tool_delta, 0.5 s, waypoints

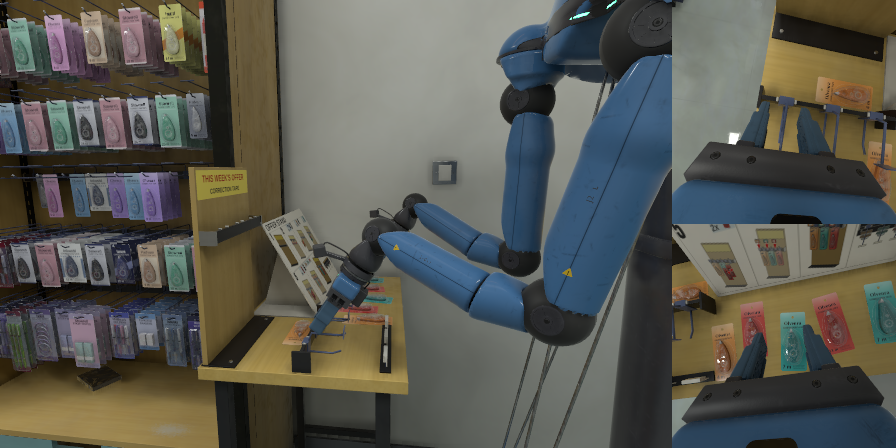R 109 292 1116, -57 82 9, 15 0 99, 52. L -39 316 739, -56 82 8, 15 0 99, 40. Base. Camera 410, 0 14 99, 100 2 0

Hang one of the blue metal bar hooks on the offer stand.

R500500500 L485504523499501500485 B500500500
